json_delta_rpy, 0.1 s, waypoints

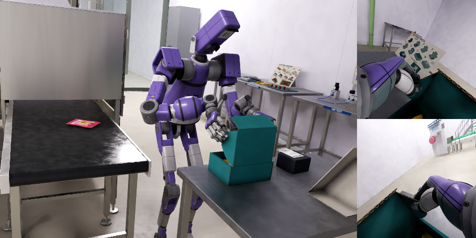R 591 -127 206, 77 33 -55, 39 -92 0, 0, tips 16 39 124, 21 53 126, 4 53 124, -12 55 121. L 592 114 203, 75 -35 -56, -43 -90 -1, 0, tips 16 -37 124, 24 -52 125, 6 -50 124, -10 -42 56. Base. Camera 1661 -908 612, -86 44 -26, 43 90 9

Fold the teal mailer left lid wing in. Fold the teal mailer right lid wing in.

{"right": {"position": {"x": -2.8, "y": 30.6, "z": -3.7}, "rotation": {"roll": -0.1, "pitch": 0.1, "yaw": -1.9}, "thumb": {"thumb_x": 0.4, "thumb_y": 11.0, "thumb_z": -3.7}, "index": {"index_x": -1.0, "index_y": -10.6, "index_z": -4.2}, "middle": {"middle_x": 0.0, "middle_y": -0.5, "middle_z": 0.8}, "ring": {"ring_x": -0.1, "ring_y": 0.2, "ring_z": 0.2}}, "left": {"position": {"x": -2.2, "y": -29.6, "z": -3.6}, "rotation": {"roll": 0.1, "pitch": -0.9, "yaw": 2.4}, "thumb": {"thumb_x": -0.1, "thumb_y": -7.9, "thumb_z": -2.5}, "index": {"index_x": -1.3, "index_y": 6.5, "index_z": -2.1}, "middle": {"middle_x": -0.4, "middle_y": 1.7, "middle_z": -0.1}, "ring": {"ring_x": 0.0, "ring_y": -0.8, "ring_z": 0.0}}, "base": {"forward": 0.1, "left": 0.1, "turn_left": 0.0}}
